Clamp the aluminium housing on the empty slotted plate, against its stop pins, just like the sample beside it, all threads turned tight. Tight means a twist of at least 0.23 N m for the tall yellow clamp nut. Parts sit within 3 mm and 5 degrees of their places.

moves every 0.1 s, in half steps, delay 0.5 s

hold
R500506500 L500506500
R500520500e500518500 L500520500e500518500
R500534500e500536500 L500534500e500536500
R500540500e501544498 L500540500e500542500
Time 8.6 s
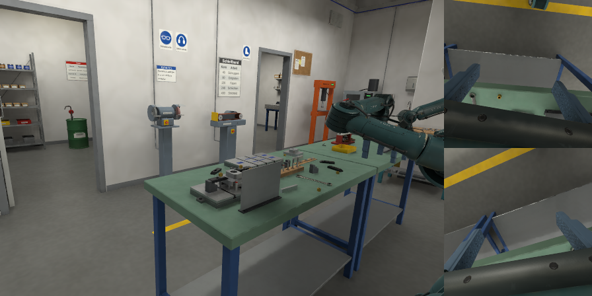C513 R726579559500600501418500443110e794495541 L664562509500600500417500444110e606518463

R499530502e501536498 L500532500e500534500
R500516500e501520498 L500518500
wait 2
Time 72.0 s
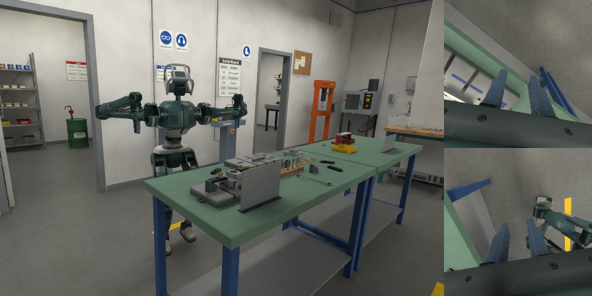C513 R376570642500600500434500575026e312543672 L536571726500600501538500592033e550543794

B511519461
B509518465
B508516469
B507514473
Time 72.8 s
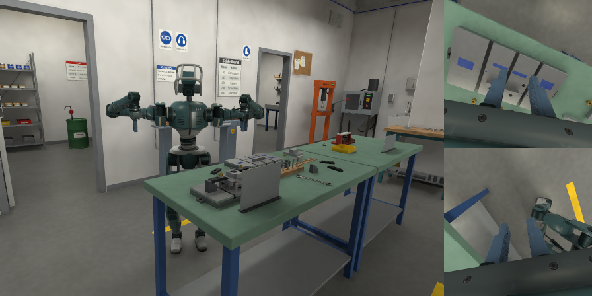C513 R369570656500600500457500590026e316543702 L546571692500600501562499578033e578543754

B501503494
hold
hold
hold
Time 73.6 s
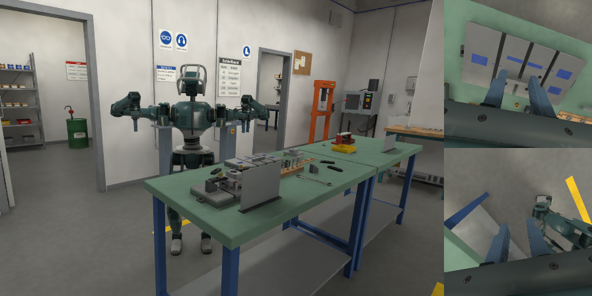C513 R368570661500600500465500594026e319543711 L547571680500600500569500572033e585543739

B524517484
B523517485
B514511491
hold
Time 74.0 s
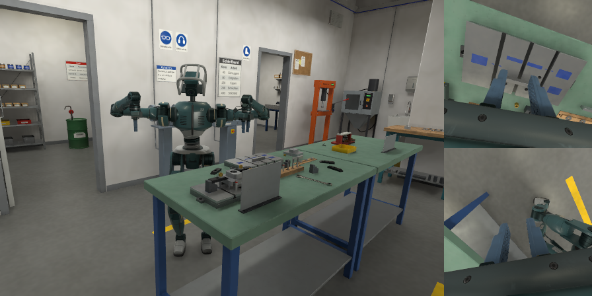C513 R368570661500600500465500594026e319543711 L547571681500600500569500572033e585543739

hold
hold
hold
hold
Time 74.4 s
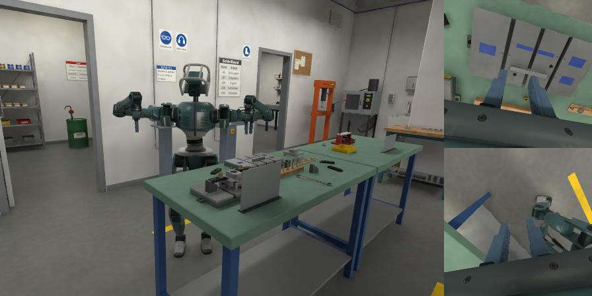C513 R372570656500600500469500595026e324543709 L552572668500600501572500570033e591543727

hold
L517508489500488500495
L536516478500474500500
L558526466500458500500
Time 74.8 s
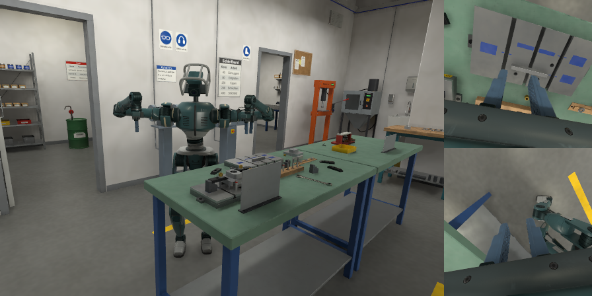C513 R371570656500600500469500595026e325543708 L551571668500600500572500569033e592543725

L572532456500448500500
L581536450500442500500
L583538450500440500500
L583538450498440499500
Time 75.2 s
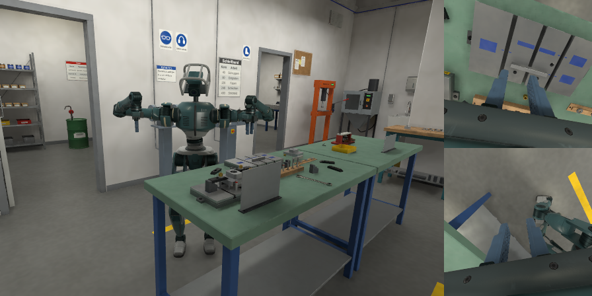C513 R371570656500600500469500595026e325543709 L554572667500600500568499574028e592543726

L585536448498440499500
L583536447498440499500
L583538447498440499500
L582538448498440499500
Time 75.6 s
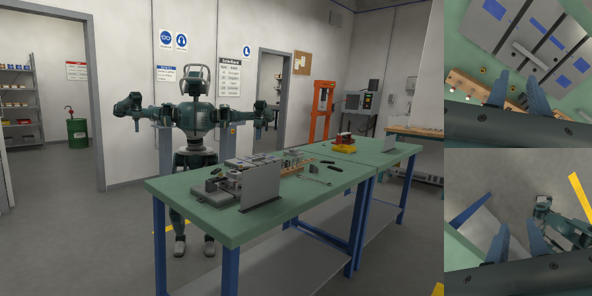C513 R371570656500600500469500595026e325543708 L569579657500600501535499594028e592545725

L585538448500438500500e487492451
L582536448500440500500
L576532450498444499500
L562530460498454499500
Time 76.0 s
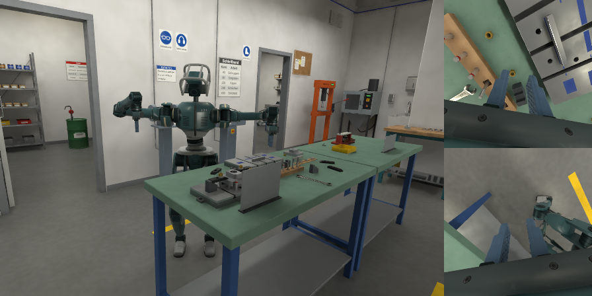C513 R372570656500600500469500595026e325543708 L587587646500600501492499600028e591545721

L543520471498468499500
L523510484498482499500
hold
hold
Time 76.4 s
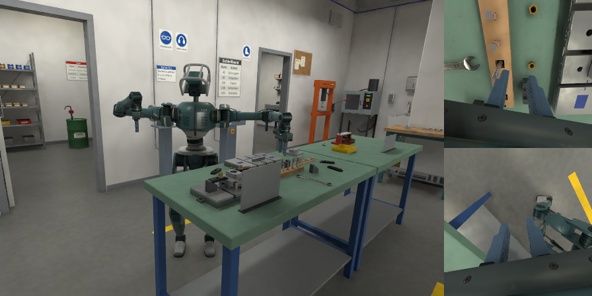C513 R372570656500600500469500595026e325543708 L604595636500600501450499587028e588544710

hold
L501520503
L501540506
L501556506
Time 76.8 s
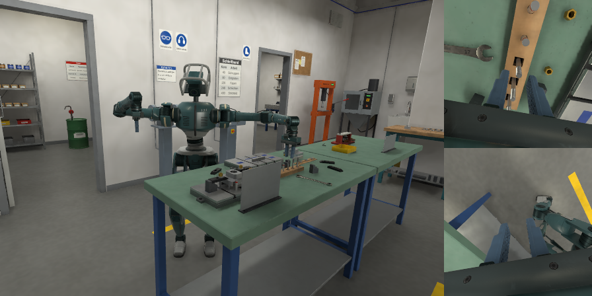C513 R372570656500600500469500595026e325543708 L612599631500600501434499575028e584545700

L501560503
L500558500
L499548497
L498528499
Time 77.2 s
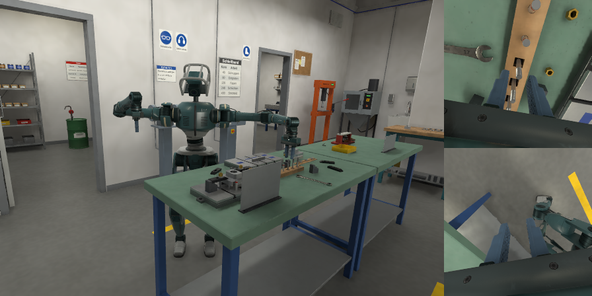C513 R371570656500600500469500595026e325543708 L612602631500600501434500575028e585546700

L500510500
hold
L500500500500500500472
hold
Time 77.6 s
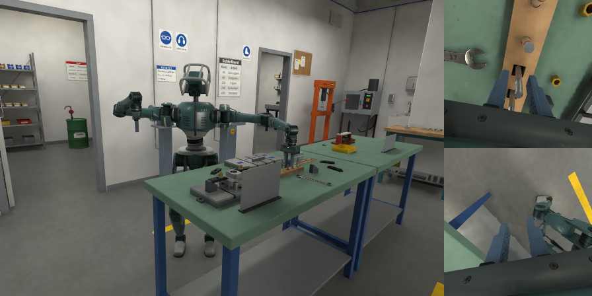C513 R372570656500600500469500595026e325543708 L612612632500600501434500575028e585550701

hold
hold
hold
hold
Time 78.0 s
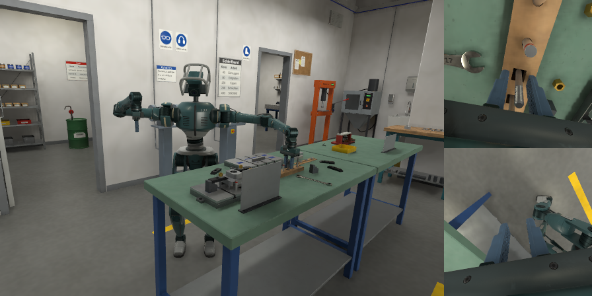C513 R371570656500600500469500595026e325543708 L612616632500600500434500575028e585551701

hold
hold
L500476500
L497452501
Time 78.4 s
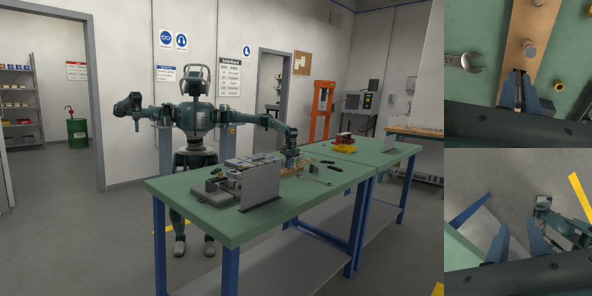C513 R372570656500600500469500595026e325543708 L612616631500600501434500575009e585551701

L482434502
L458432506
L427454509
L401484512
L387502512
L382508511e505498515
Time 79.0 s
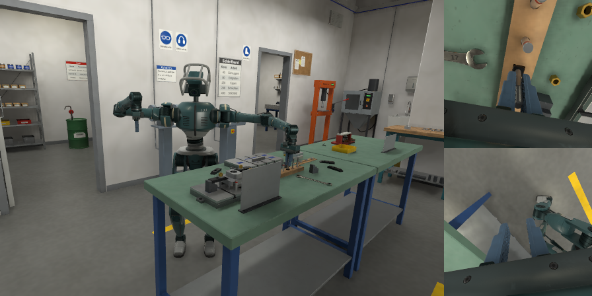C513 R372570656500600500469500595026e325543708 L612611631500600500434500575009e585550701

L387510512e501494506
L400512511
L431518507
L462526504
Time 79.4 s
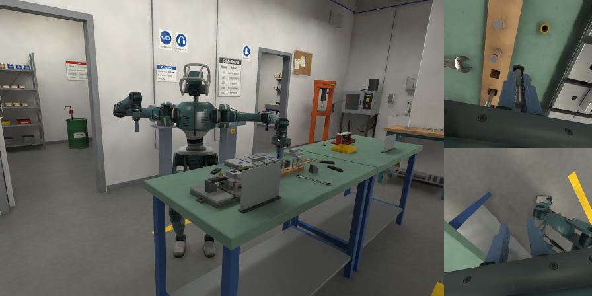C513 R372570656500600500469500595026e325543708 L595602634501600500434500575009e588547708

L484520502
hold
hold
hold
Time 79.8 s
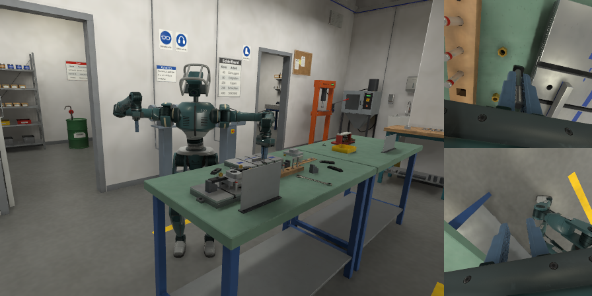C513 R371570656500600500469500595026e325543708 L573604636500600500434500575009e588546710

L500502500
L499506502
L498510503
L497512505
L497512505
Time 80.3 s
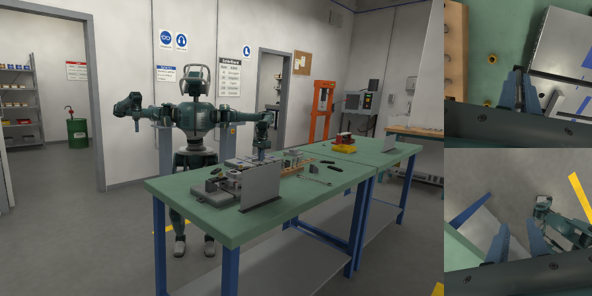C513 R371570656500600500469500595026e325543708 L569607637500600500434500575009e588547709

L497510505
L498508503
L498508503
L497508505
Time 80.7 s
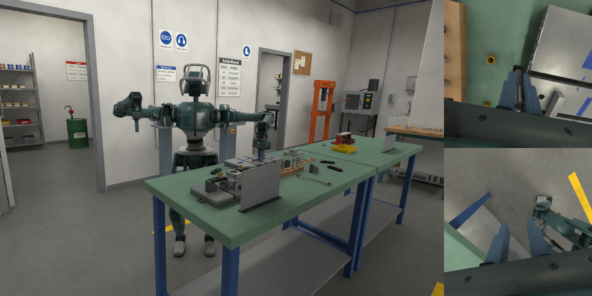C513 R372570656500600500469500595026e325543708 L569609637500600500434500575009e588548709

L495506508
L492502509
L493500507
L500500500
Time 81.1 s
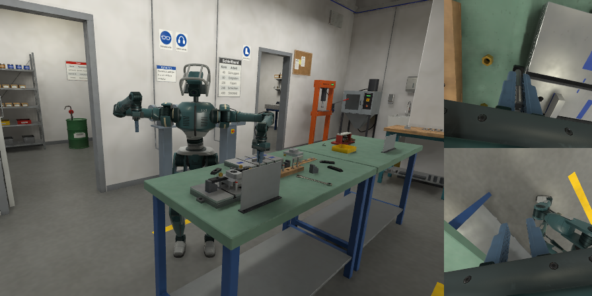C513 R372570656500600500469500595026e325543708 L569611638500600500434500575009e588548710

hold
hold
hold
hold
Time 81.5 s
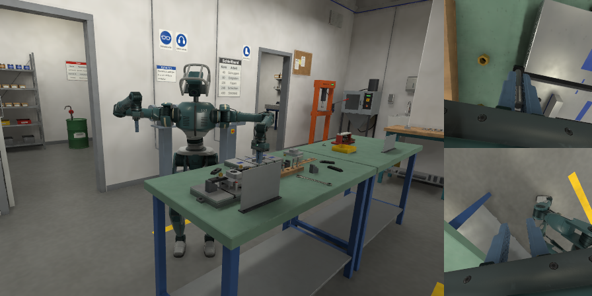C513 R372570656500600500469500595026e325543708 L568612639500600500434501575009e589549711

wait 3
L498502499
hold
L499504502
hold
L499504502
hold
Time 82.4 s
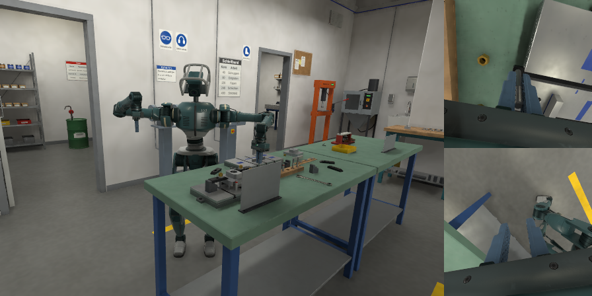C513 R372570656500600500469500595026e325543708 L568612639500600500434500575009e589549711

L500502500
L500504500
L500506500
L500508500
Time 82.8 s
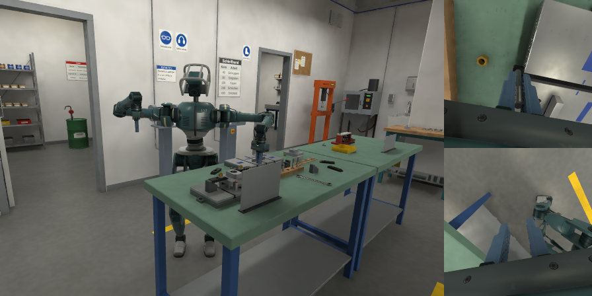C513 R372570656500600500469500595026e325543708 L568613639500600500434500575009e589549711

L500500500
hold
hold
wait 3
L492500509
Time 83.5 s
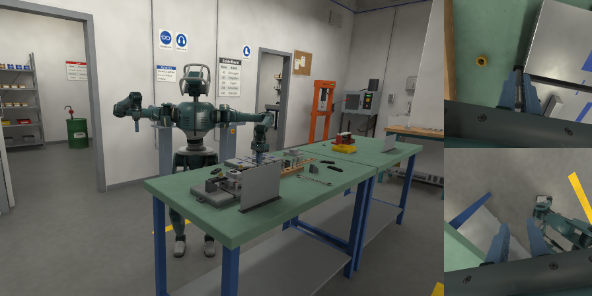C513 R371570656500600500469500595026e325543708 L567613640500600500434500575009e589549711

L481500521
L471500533
L464500541
L460500543
L460500543500500500500
L461502544
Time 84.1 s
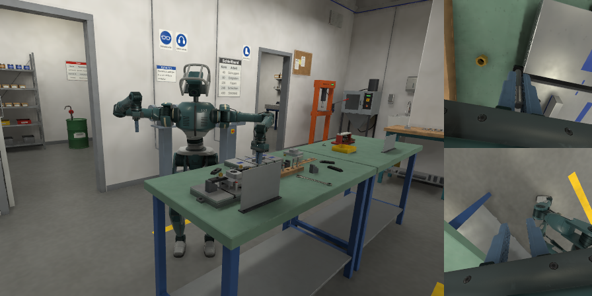C513 R372570656500600500469500595026e325543708 L567613640500600500434500575009e589549711

L463502542
L465502539
L469502532
L481502521
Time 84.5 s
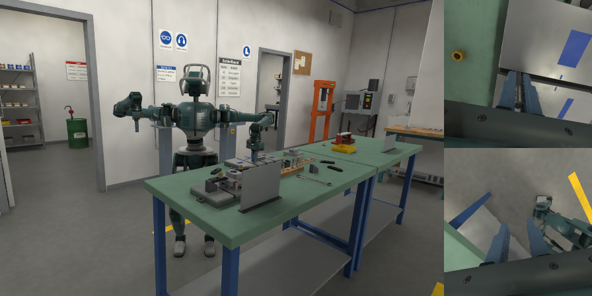C513 R372570656500600500469500595026e325543708 L560613648500600500434500575009e590549716

hold
hold
hold
L500502500500500500515
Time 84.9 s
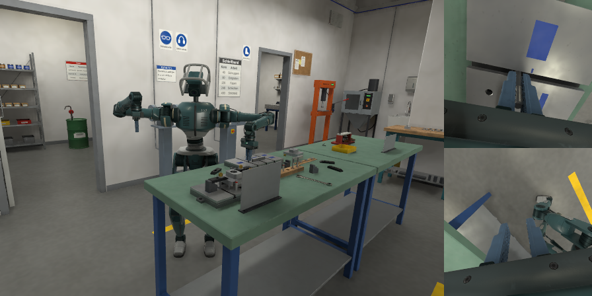C513 R371570656500600500469500595026e325543708 L552613657500600500434500575009e591550721

hold
hold
hold
hold
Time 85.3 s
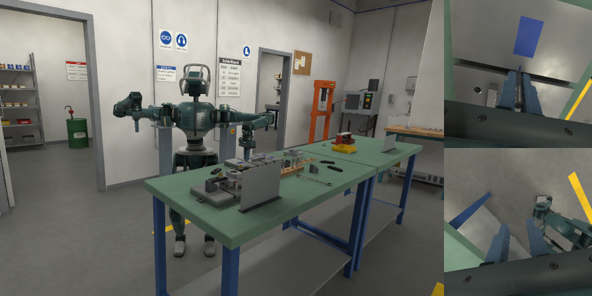C513 R371570656500600500469500595026e325543708 L549613660500600500434500575009e591550722

hold
L500474500
L503446499
L508420498500496500500
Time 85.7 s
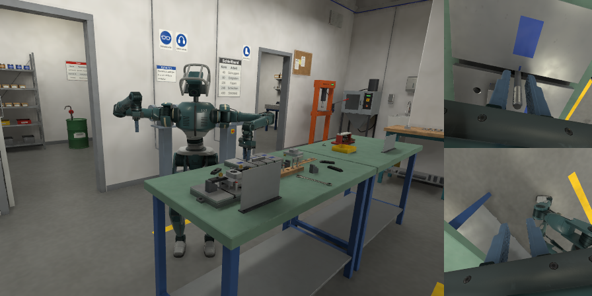C513 R371570656500600500469500595026e325543708 L549613660500600500434500575024e591550722

L520410499500488500504
L548428496500472500500
L575460492500458500500
L594488488502448501500
L601504488502446501500
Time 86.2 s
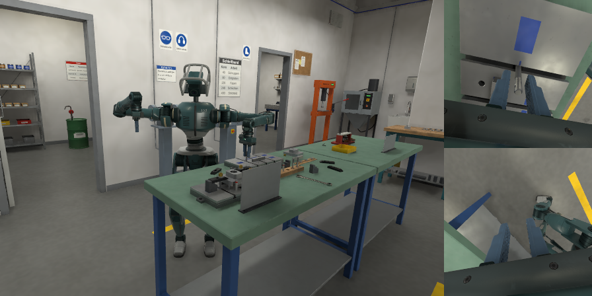C513 R371570656500600500469500595026e325543708 L550606660500600500434500575024e591549722

L603510486501444498500
L603508486501442498500
L603508486500442500500
L603510486498444499500
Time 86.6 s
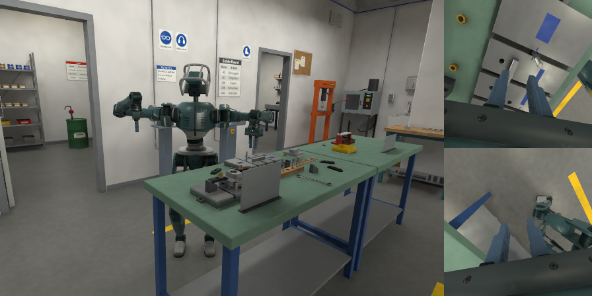C513 R371570656500600500469500595026e325543708 L561593658500600500418500557028e592548726

L601510488499444497500
L601510488501444498500
L601510485500444500500e495492468
L602510483500442500500e493488460
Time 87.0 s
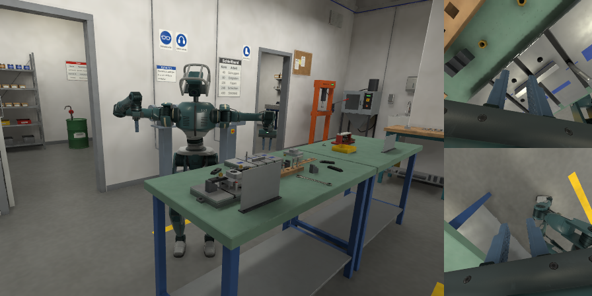C513 R371570656500600500469500595026e325543708 L583594655499600501402499519028e592548728

L599508484499444497500e492490450
L594508485499448497500e490494443
L575506487499458497500
L554504490501470498500
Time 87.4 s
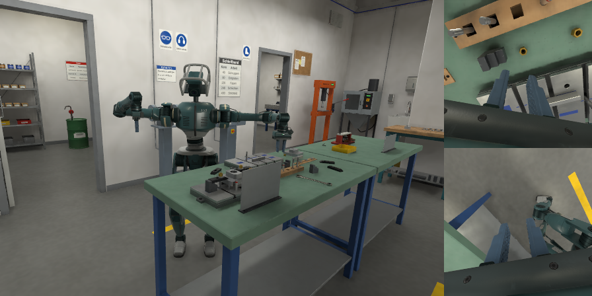C513 R371570656500600500469500595026e325543708 L605596652499600501403500478028e592549726

L528504494501484498500
L509502497
hold
hold
